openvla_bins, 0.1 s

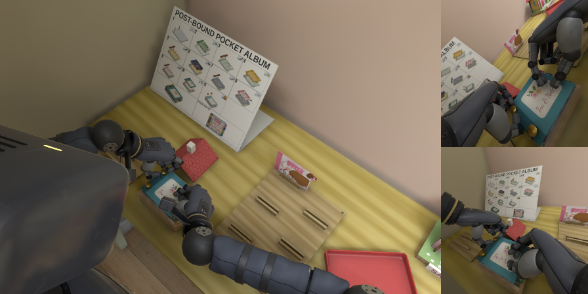R -109 132 905, -60 11 79, 54 -68 50, 8, tips 15 35 124, 23 58 126, 6 58 125, -10 40 66, -21 39 60. L -152 72 975, -2 60 80, -92 30 -25, 10, tips 17 -29 106, 18 -65 107, 7 -44 74, -10 -40 65, -21 -40 59. Base. Camera 896, 2 -60 -80

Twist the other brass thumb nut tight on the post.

128 128 128 128 128 128 24 128 128 128 128 128 128 128 128 128 128 128 128 128 128 128 128 128 129 128 128 128 15 128 128 128 129 129 128 128 128 128 128 128 128 128 128 128 128 128 128
